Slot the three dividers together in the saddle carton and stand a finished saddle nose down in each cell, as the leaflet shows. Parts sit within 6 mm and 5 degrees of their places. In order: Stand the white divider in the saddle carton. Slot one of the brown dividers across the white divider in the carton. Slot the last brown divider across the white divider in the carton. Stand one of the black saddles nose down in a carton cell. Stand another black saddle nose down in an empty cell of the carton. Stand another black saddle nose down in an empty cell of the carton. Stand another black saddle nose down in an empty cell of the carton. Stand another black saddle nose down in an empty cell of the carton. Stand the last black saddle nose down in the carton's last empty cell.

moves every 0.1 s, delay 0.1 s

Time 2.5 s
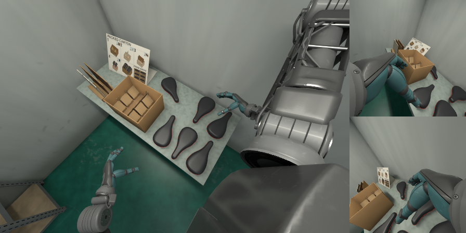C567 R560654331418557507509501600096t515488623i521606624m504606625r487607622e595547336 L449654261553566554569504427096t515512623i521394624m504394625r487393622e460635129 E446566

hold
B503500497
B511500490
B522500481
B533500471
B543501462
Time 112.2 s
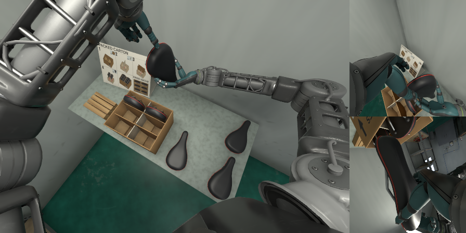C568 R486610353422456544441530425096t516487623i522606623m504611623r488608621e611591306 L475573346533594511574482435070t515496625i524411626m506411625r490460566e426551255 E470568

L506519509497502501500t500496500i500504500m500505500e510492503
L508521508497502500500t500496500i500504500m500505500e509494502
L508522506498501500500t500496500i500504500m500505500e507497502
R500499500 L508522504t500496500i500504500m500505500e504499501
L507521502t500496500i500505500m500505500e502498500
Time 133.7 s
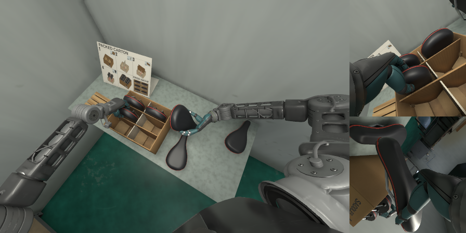C568 R509661310404494527473521406096t516486622i521606624m505609624r488607622e622595294 L428663325502600503452504412031t515477624i523431625m506431625r490460563e391593220 E470568

hold
Lr500500497
hold
Lt501484496r500499497
L500498501501500500500
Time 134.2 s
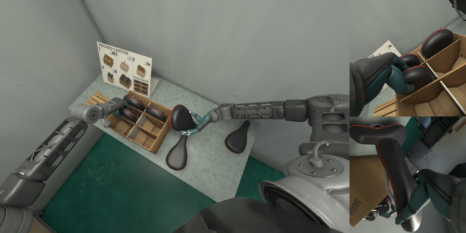C568 R509661310404494527473521406096t516486622i521606624m505609624r488607622e622595294 L428663325502600503452504412031t515478624i524432626m506432625r490459559e391593220 E470568

L500497501
L499497500502501499500r500499498
L499498499503502499500
hold
L500501499502501499500
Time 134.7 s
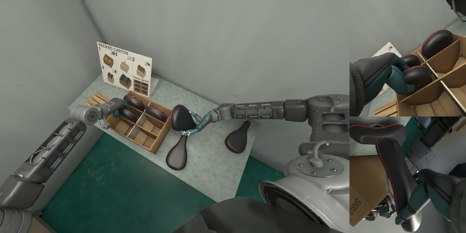C568 R509661310404494527473521406096t516486622i521606624m505609624r488607622e622595294 L428663325503600506451507413030t515478624i524432626m506432625r490458556e390594218 E470568

hold
L500501500
hold
hold
hold
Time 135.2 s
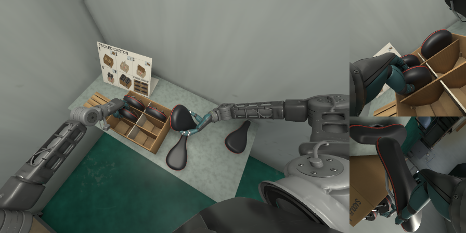C568 R509661311404494527473521406096t516486622i521606624m505609624r488607622e622595294 L428663325504600508450508414030t515478624i524432626m506432625r490458556e390595217 E470568

L500500500t500488498i499506499m500506498r500499500
Lt500496499i500502499m500502499
L500500501t500501500i500499500m500499500r500501500
L500500501t500503500i500497500m500497500r500501500
Lt500505500i500495500m500495500
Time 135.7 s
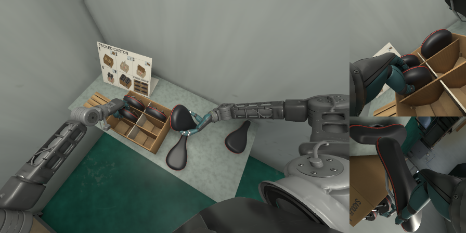C568 R509661311404494527473521406096t516486622i521606624m505609624r488607622e622595294 L428664325504600508450508414034t515480624i524430626m506430626r490458556e390595218 E470568

L500498500t500516500i500483500m500483500r500501504
L499493499t500519500i500480500m500480500r500501506
L499486500t500514500r500500507
L500476500t500505499r500501506
L501468500
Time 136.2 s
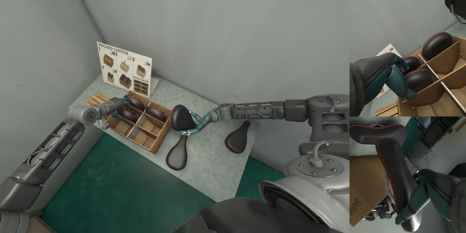C568 R509661311404494527473521406096t516486622i521606624m505609624r488607622e622595294 L428658325504600508451508414073t515498625i524409626m506410626r490459563e389593217 E470568

L504468499499497499500t500499500r500501503
L508472499497493498500e495484501
L514480497495489496500
L518486497494485495500
L521491496494483495500
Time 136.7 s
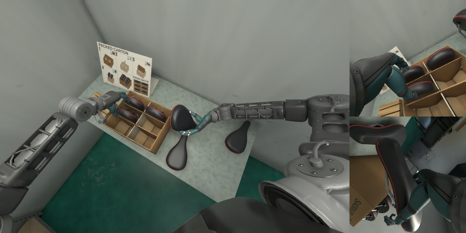C568 R509661311404494527473521406096t516486622i521606624m505609624r488607622e622595294 L433645323508600502465505407073t515497624i524409626m506409625r490460566e387586217 E470568

L522492496494483495500
L522493495493482494500
L521492495493482494500
L522492495493482494500
Rt497533502m500486501 L522492496493482494500
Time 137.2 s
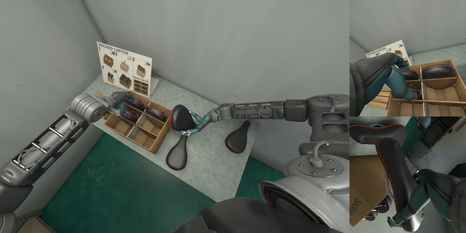C568 R509661311404494527473521406096t516486622i521606624m505609624r488607622e622595294 L445641320518598494496495400073t515497624i524409626m506409625r490460566e389585221 E470568

L522492495493482495500e506496512
L521492495494483495500
L521493495494483495500
L522493495493482494500
L522493495493482494500
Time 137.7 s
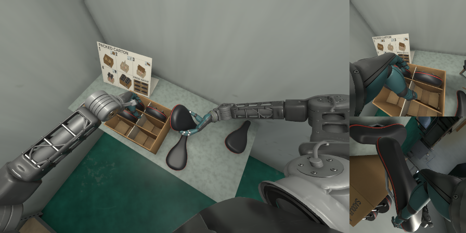C568 R509661310404494527473521406096t516486622i521606624m504609624r488607622e622595294 L457636317530595490527482406073t515497624i524409626m506409625r490460566e392585227 E470568

L521493495493482494500
L521492494493482495500
L521492494493483495500
L522493495493483495500
L522493495493482494500e512499514
